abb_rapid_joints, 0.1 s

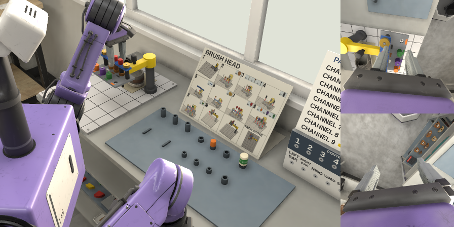R joints 150 52 57 121 -17 -108 93, 379 -188 334, 0 0 -100, 0 100 0, 94. L joints 153 15 -88 100 52 -79 56, 153 668 294, 0 1 -100, -72 -70 -1, 42. Torso joints 750. Base. Camera 398 -591 1001, -3 79 -61, 100 3 0
T_ROB_R: MoveAbsJ [150.2,52.1,57.0,120.9,-17.5,-108.5,92.6], vmax, fine, tool0;
T_ROB_R: g_MoveTo 94.0;
T_ROB_L: MoveAbsJ [152.6,14.8,-88.3,99.6,52.0,-79.5,56.4], vmax, fine, tool0;
T_ROB_L: g_MoveTo 42.3;
Set_torso [749.5];
Set_base [0.0,0.0,0.0];

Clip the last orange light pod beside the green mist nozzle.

T_ROB_R: MoveAbsJ [150.2,52.2,57.0,121.0,-17.5,-108.4,92.7], vmax, fine, tool0;
T_ROB_L: MoveAbsJ [148.4,10.0,-81.2,103.0,54.8,-77.6,61.1], vmax, fine, tool0;
Set_base [-0.1,-0.1,0.0];
